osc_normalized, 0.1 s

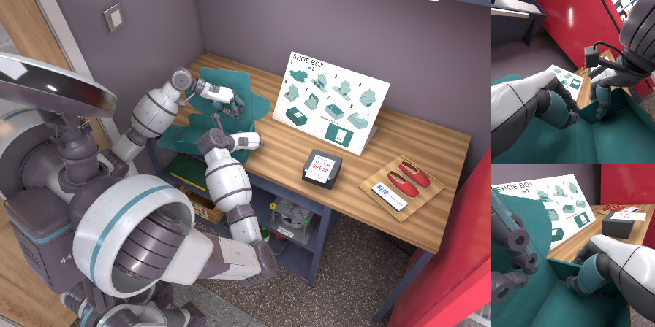R 696 42 901, 57 34 -75, 51 -86 0, 4, tips 24 46 152, 30 72 154, 6 69 152. L 698 116 1005, 27 -28 -92, -39 84 -38, 0, tips 22 -47 154, 30 -65 155, 6 -67 155. Base. Camera -82 -587 1953, 49 42 -77, 60 -80 -6

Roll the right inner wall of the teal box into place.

[0.000, 0.000, 0.000, 0.000, 0.000, 0.000, 1.00, 0.002, 0.016, -0.011, -0.003, -0.012, -0.005, -0.001, -0.006, -0.006, 0.031, -0.083, -0.070, -0.046, -0.060, -0.060, 1.00, 0.000, 0.004, -0.006, 0.000, 0.008, -0.005, 0.000, 0.000, -0.006, 0.000, 0.000, 0.000]
